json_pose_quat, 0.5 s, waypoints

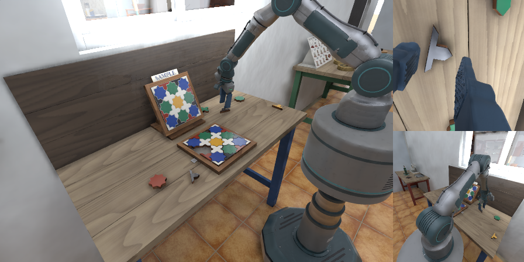R 635 248 59, 23 -1 -97, 97 -2 23, 46. Base. Camera -362 837 611, 77 -32 -55, -40 -91 -4
{"arm": {"position": [0.635, 0.248, 0.059], "rotation": [0.085, 0.711, 0.694, 0.079], "gripper": 0.046}, "base": [0.000, 0.000, 0.000]}

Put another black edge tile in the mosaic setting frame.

{"arm": {"position": [0.635, 0.250, 0.023], "rotation": [0.089, 0.712, 0.691, 0.084]}}
